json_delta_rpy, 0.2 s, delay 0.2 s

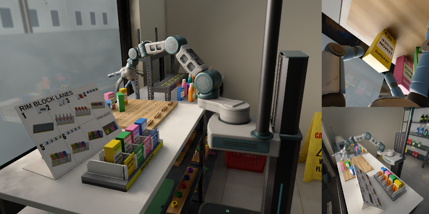R 790 -237 1005, 49 -9 -87, 18 98 0, 71, tips 0 -45 157, 124 0 138, 0 45 157, -124 0 138. Base. Camera 5 1202 1395, 32 -89 -31, -94 -33 -4

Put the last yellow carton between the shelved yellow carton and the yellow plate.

{"arm": {"position": {"x": 0.4, "y": 0.3, "z": -0.5}}}
